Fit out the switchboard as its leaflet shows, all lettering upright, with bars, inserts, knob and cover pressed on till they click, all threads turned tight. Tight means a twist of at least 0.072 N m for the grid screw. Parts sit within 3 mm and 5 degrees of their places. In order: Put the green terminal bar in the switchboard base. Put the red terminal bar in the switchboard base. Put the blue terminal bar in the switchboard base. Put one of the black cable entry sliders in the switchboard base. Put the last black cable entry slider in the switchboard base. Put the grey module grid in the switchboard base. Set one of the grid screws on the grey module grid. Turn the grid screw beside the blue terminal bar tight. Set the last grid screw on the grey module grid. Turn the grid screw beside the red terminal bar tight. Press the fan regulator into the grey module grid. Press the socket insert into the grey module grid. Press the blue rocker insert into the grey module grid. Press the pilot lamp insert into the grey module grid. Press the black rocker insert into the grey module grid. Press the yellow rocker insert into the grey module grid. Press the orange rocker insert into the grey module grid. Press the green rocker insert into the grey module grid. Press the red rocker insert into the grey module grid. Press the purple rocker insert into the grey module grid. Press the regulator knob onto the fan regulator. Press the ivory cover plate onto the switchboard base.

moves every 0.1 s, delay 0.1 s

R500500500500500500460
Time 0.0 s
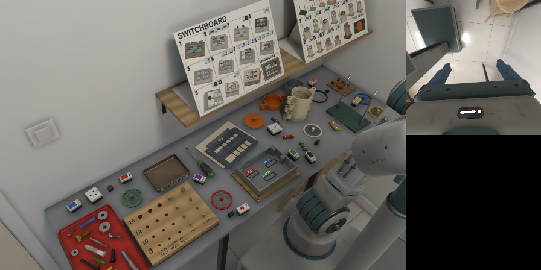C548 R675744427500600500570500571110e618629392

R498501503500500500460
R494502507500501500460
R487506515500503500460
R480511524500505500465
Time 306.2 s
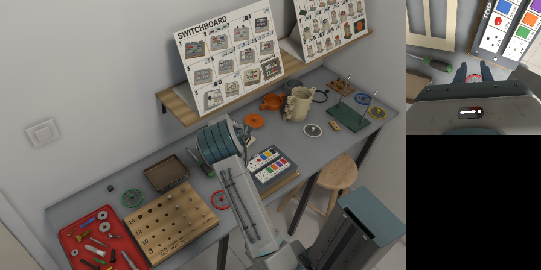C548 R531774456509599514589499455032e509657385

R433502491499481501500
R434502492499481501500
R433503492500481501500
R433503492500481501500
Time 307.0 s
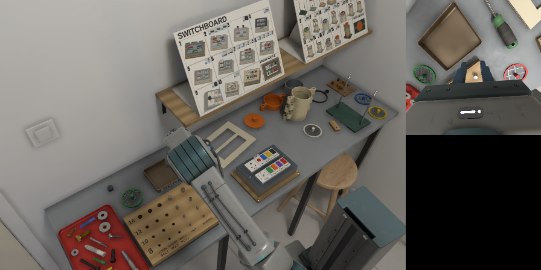C548 R477776451499599514600500507032e493661375

R433503493501481501500
R433503494501480501500
R433503493502480501500
R434504493502480502500
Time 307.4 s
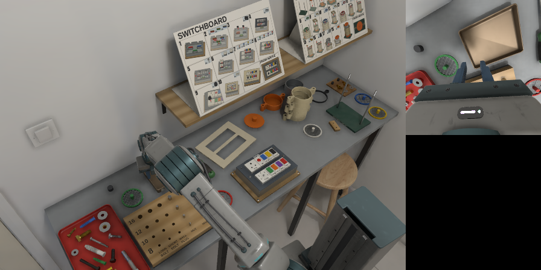C548 R450777448494599514594500534032e485669373

R434505493502480502500
R434507494502480502500
R436511495502480501500
R445518495502483501500
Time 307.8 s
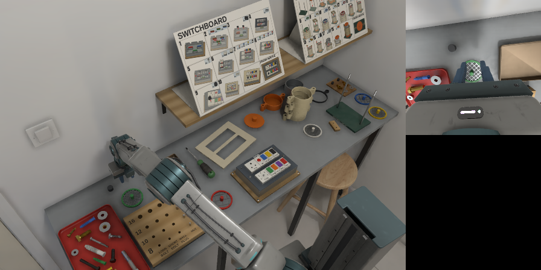C548 R423780446489598514581501559032e477681374

R457523497502487502500
R474522498501492502500
R488518500
R498510501
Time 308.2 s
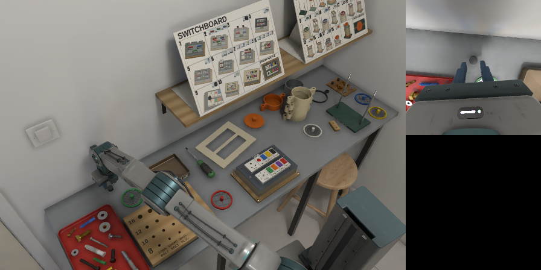C548 R407788445486598514570500572032e473699376

hold
R500499500501500500500
hold
hold
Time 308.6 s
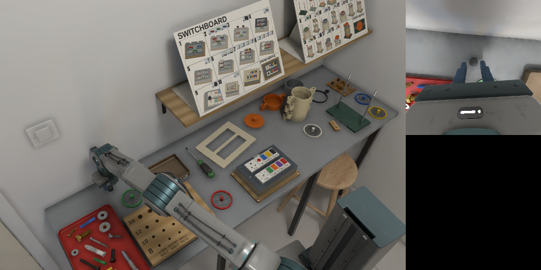C548 R407790445485598514570500572032e473701377

hold
R500502502
R499505502500500501500
R499509502
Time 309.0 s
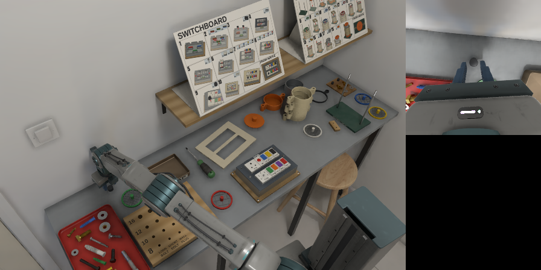C548 R407790445485598515570500572032e473702377

R499512501
R499512501
R500508501
R500504500
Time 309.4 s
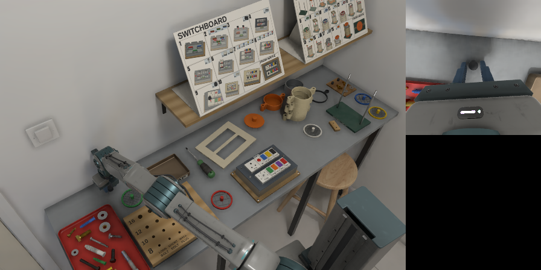C548 R406794446485598515570500572032e473706378

hold
hold
R500499500500500500468
hold
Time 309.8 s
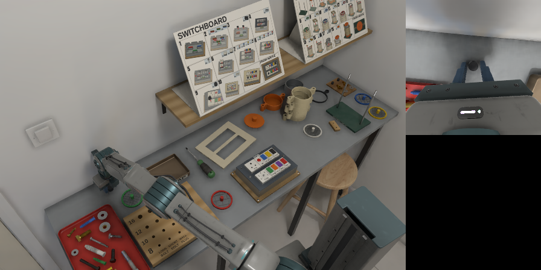C548 R406795446485598515570500572032e473707378

hold
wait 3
R500494500
R502486500
R507475500
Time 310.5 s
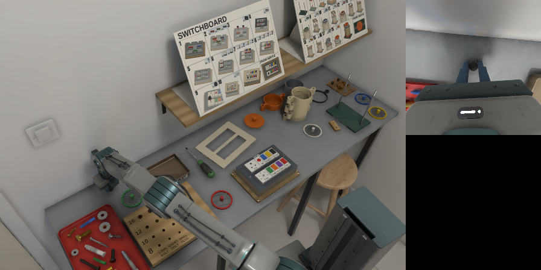C548 R406795446485598515570500572021e473706378

R515468500
R529467501e508451492
R544472501
R555479502
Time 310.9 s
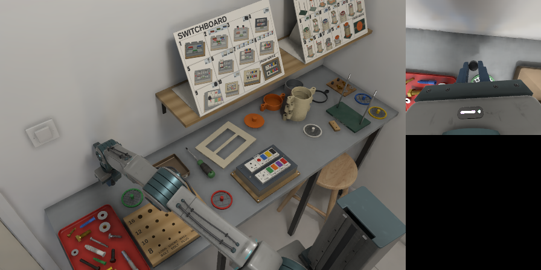C548 R412783446484598515570500572021e475692376

R560485503
R563492503
R564495503500499499500
R564496503
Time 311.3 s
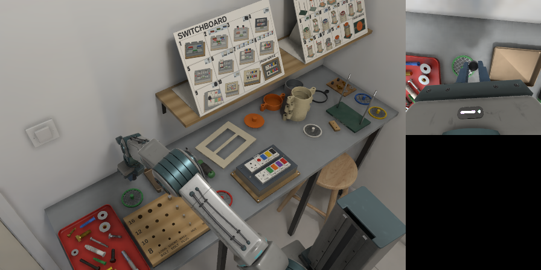C548 R436777447484598515570501572021e484672375

R564496504
R563498503
R563498503
R563498503
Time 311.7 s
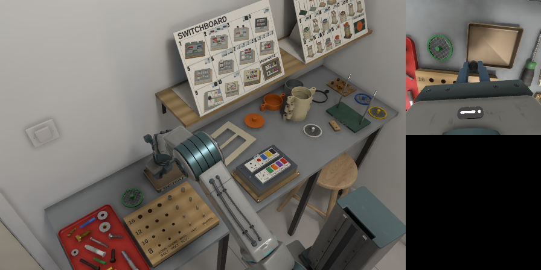C548 R462776448485598515569500572021e498660379

R564498504
R563498503
R564498503500500499500
R563497503
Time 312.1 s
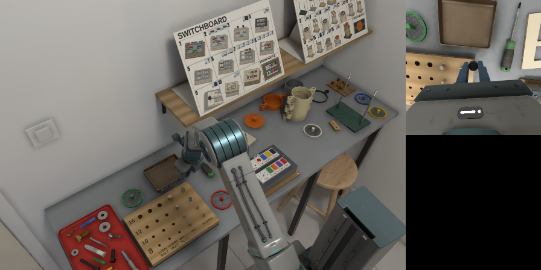C548 R487775448485598515569500572021e513653382

R564497503
R563497503
R564497503
R563496502
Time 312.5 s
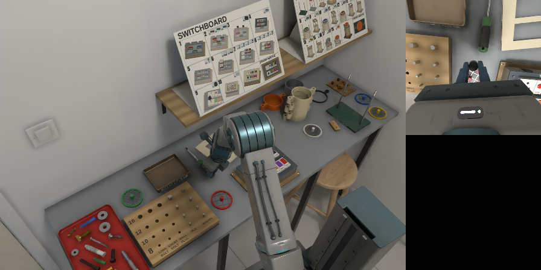C548 R513774449485598515569500572021e529648385

R564496502
R564496501
R563497501
R557499501
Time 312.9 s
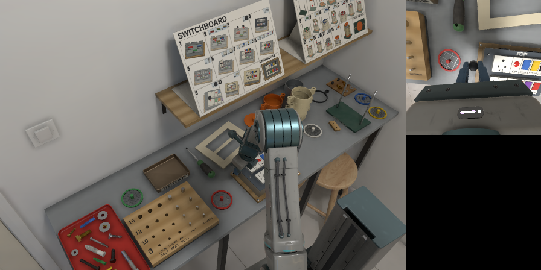C548 R538772449485598514569500572021e544646386

R549500501500500499500
R534503500
R520505500
R508505500
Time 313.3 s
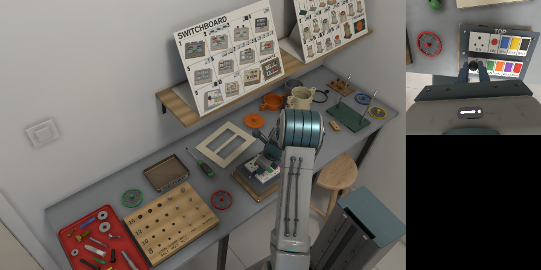C548 R558772449486598514569500572021e555647386

hold
hold
R500499500
hold
hold
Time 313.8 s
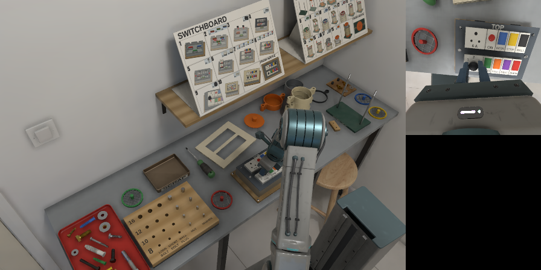C548 R560773449486598514569499572021e557647387

hold
R500502499
R500505499
R500507499
R500507499
hold
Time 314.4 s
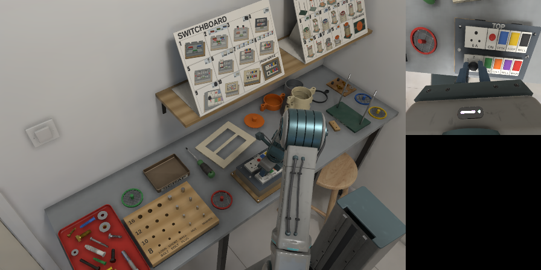C548 R560775449486598514569499572021e557648387

hold
hold
R500501500
R500502500
R500505500
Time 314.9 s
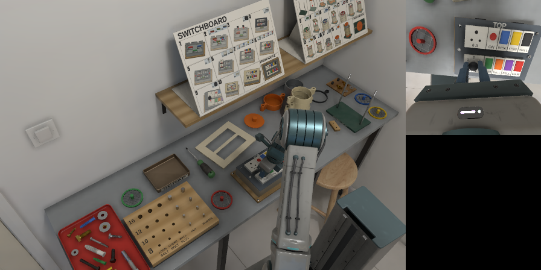C548 R560776449486598514569499572021e557649388

R500506500
R500507500
R500509500
hold
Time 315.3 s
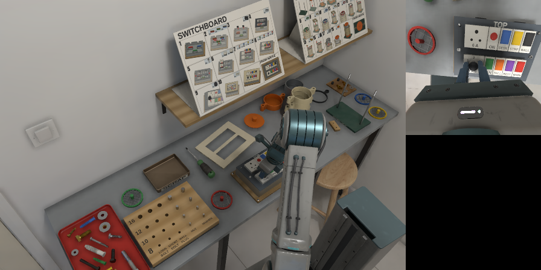C548 R560777449486598514569499572021e558649389

hold
R500505500
R500502500
R500500500
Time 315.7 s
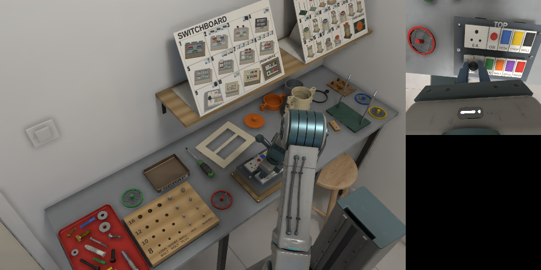C548 R560778449486598514569500572021e558650389

R500499500500500500510
R500499500500500500506
hold
hold
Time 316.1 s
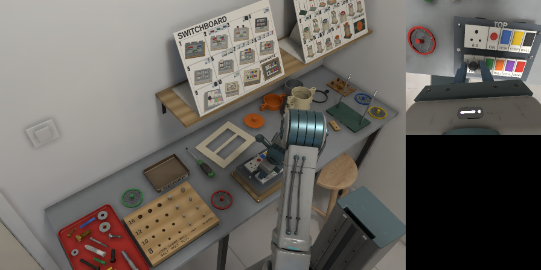C548 R560777449486598514569500572031e558649388

hold
hold
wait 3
R500494500
R500488501500501500500
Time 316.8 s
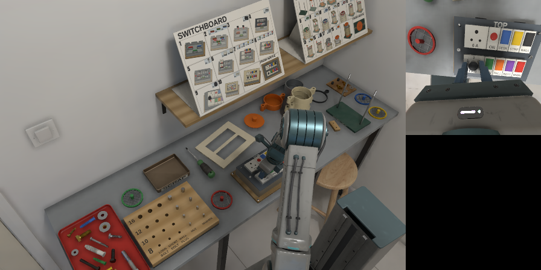C548 R560777449486598514569500572027e558649388

R498485504500504501500
R495487509499508501500
R490490518498515502500
R486493525497521504500
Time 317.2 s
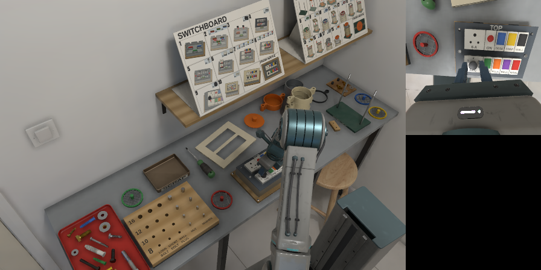C548 R560772450486598515573500568027e556647387

R484497530496526505500
R484500533495529505510
R483502534495531505500
R483504534496531506500
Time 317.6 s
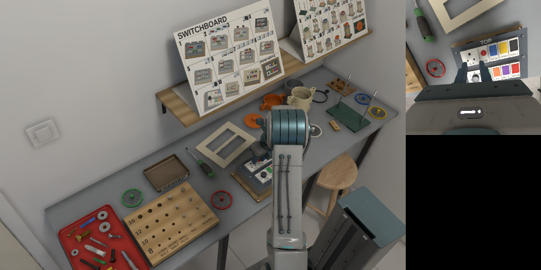C548 R554771462485598515591508540037e548652392

R484506532496531506500
R485509531496530506500
R486512531495530505500
R488514530495531506500
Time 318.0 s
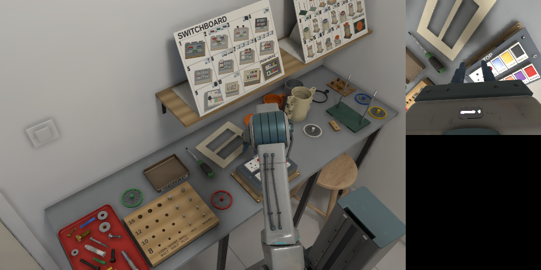C548 R548773475484597515599517497037e540661399

R488517529495531506500
R489519527495530506500
R490522524496527505500
R492522520497524504500
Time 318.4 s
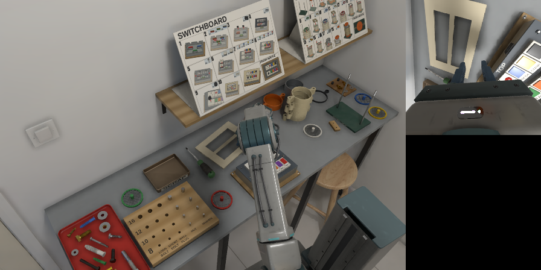C548 R543779487483597515587522456037e535675406

R495519513498517503500
R497515508499510502500
hold
R500503501
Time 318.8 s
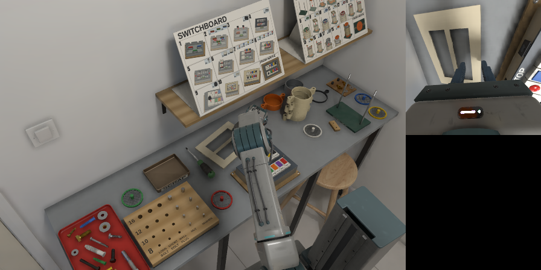C548 R541787493483597516572524435037e533685410

R500500499500500500500
hold
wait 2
R499503499499500499500
R499507498497501497500
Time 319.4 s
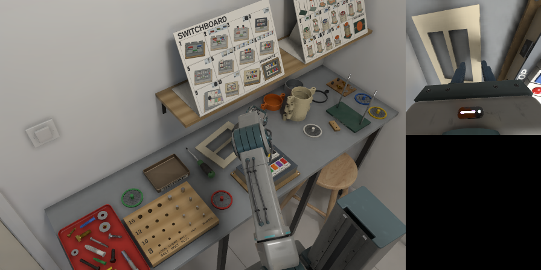C548 R541788493482597516571524434037e533685410

R499510498496501495500
R500511499496500494500
R501511499495500494500
R500510500494500494500
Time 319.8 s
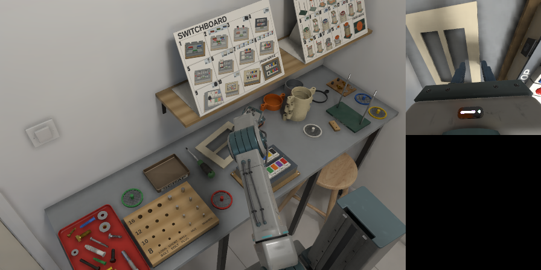C548 R540791493488599512572517432037e531690411

R500508500494500494500
R500506499495500494500
R500504499496500495500
R500502500496500496500
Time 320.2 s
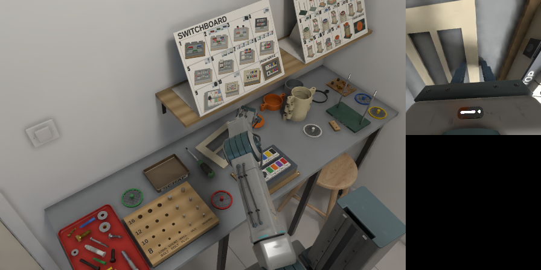C548 R540795493496600504572506431037e528697412

hold
R501501500498500499500
hold
R500500500
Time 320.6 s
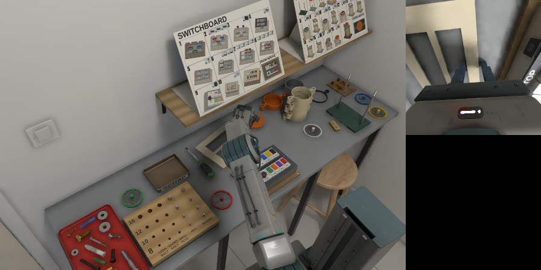C548 R540795493500600500572500431037e528701413

hold
hold
hold
R500500500500500499463
hold
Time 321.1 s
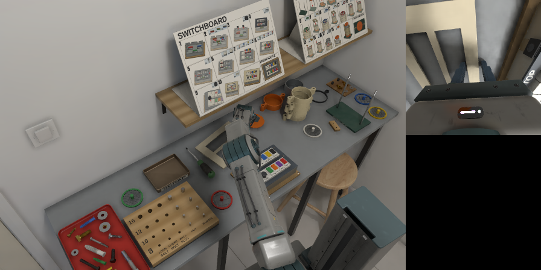C548 R540795493500600499573500431037e528701413

hold
hold
R500500499500500500500
hold
hold
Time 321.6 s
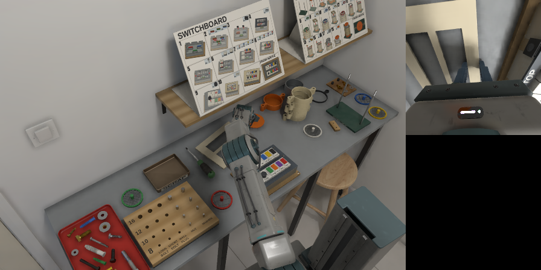C548 R540795493501600500573499431027e528701413

R500500500
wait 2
R500498500502500503500
R500495501505500505500
R500490500508500509500
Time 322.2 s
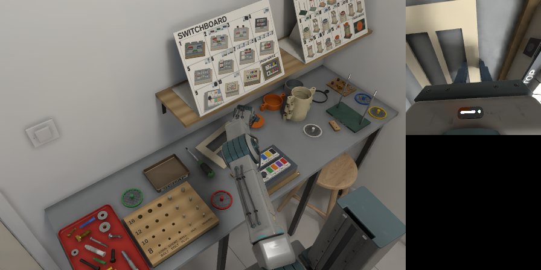C548 R540795493499600501573502431027e528700413

R500486500510500511500
R501482499508500508500
R503479496504501504500
R508471488500502500500
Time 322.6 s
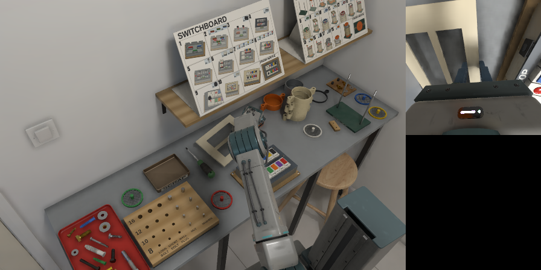C548 R541790492487598513571518432027e531689411

R518464478497503499500
R528462467496504497500
R535468460495505496500
R538475455495505496500
